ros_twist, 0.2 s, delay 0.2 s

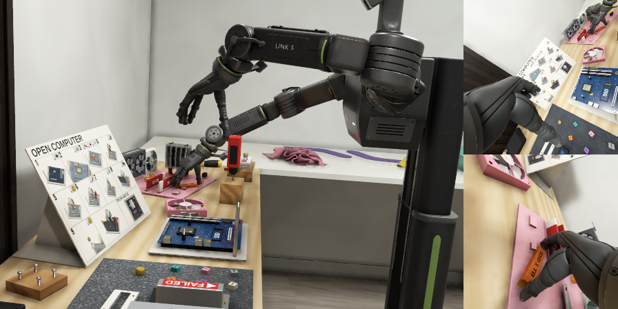R 611 -398 23, 14 -16 -98, 77 63 1, 81, tips 13 -10 103, 20 89 104, 5 90 105, -8 33 56, -18 33 50. L 494 294 351, 0 0 -100, -87 50 0, 81, tips 13 10 103, 18 -89 104, 3 -90 105, -11 -90 102, -24 -88 86. Base. Camera 396 1416 513, 3 -98 -20, -100 -5 6

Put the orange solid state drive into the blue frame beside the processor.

right_twist: {linear: {x: 0.000, y: 0.000, z: 0.000}, angular: {x: 0.00, y: 0.00, z: 0.00}}
right_gripper: {position: 0.076}
right_thumb: {thumb_x: 0.000, thumb_y: 0.010, thumb_z: 0.000}
right_index: {index_x: 0.000, index_y: -0.010, index_z: 0.000}
right_middle: {middle_x: 0.000, middle_y: -0.010, middle_z: 0.000}
right_ring: {ring_x: 0.000, ring_y: 0.000, ring_z: 0.000}
right_little: {little_x: 0.000, little_y: 0.000, little_z: 0.000}
left_twist: {linear: {x: 0.000, y: 0.000, z: 0.000}, angular: {x: 0.00, y: 0.00, z: 0.00}}
left_gripper: {position: 0.081}
left_thumb: {thumb_x: 0.000, thumb_y: 0.000, thumb_z: 0.000}
left_index: {index_x: 0.000, index_y: 0.000, index_z: 0.000}
left_middle: {middle_x: 0.000, middle_y: 0.000, middle_z: 0.000}
left_ring: {ring_x: 0.000, ring_y: 0.000, ring_z: 0.000}
left_little: {little_x: 0.000, little_y: 0.000, little_z: 0.000}
cmd_vel: {linear: {x: 0.000, y: 0.000}, angular: {z: 0.00}}
